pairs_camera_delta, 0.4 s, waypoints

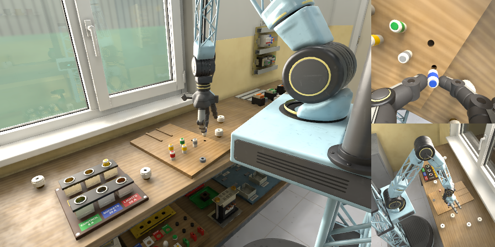R 87 13 1046, 5 91 41, 31 -41 86, 16, tips 0 -21 176, 30 114 165, 0 18 178, -30 115 165. Camera 544, -5 -91 -41

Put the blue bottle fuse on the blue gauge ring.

position x=-43 y=-27 z=-56 rotation rx=+0.0 ry=+0.0 rz=-0.1 grip=-15 thumb thumb_x=+0 thumb_y=+7 thumb_z=-3 index index_x=+0 index_y=-13 index_z=+8 middle middle_x=+0 middle_y=-13 middle_z=-5 ring ring_x=+0 ring_y=-9 ring_z=+6
